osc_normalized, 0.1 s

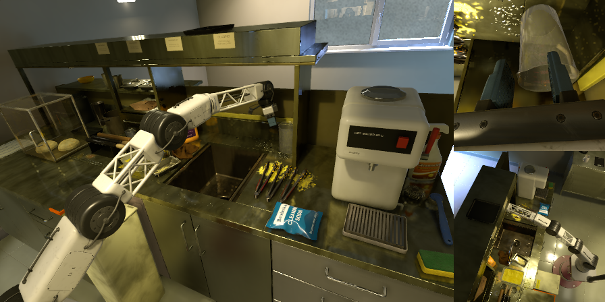R 1140 -514 1058, 6 -26 -96, 98 18 1, 42. Camera -130 -727 1620, 81 32 -49, 31 -94 -11

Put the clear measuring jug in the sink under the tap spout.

[-0.028, -0.096, -0.009, -0.054, -0.022, -0.021, 0.11]
